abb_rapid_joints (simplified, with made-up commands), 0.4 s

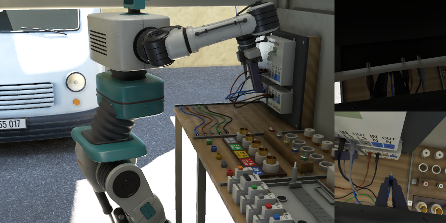R joints 109 33 -106 103 -92 79 -91, 516 -139 161, 28 -5 -96, -33 -94 -5, 10. L joints 82 4 -72 51 74 -80 26, 635 -19 114, 20 -25 -95, -34 -93 17, 15. Torso joints 337. Base. Camera -511 -1349 540, 44 85 -29, 88 -47 -1
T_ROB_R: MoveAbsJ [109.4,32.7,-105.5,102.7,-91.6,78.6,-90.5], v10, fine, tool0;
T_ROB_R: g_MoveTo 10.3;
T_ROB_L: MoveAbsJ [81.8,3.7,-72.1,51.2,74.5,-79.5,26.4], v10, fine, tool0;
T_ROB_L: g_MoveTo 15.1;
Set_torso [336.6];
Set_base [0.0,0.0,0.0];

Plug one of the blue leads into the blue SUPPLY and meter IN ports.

T_ROB_R: MoveAbsJ [109.7,32.7,-105.3,102.7,-91.3,78.9,-90.6], v10, fine, tool0;
T_ROB_R: g_MoveTo 0.2;
T_ROB_L: MoveAbsJ [82.5,4.8,-71.5,53.2,75.0,-81.2,27.3], v20, fine, tool0;
T_ROB_L: g_MoveTo 25.3;
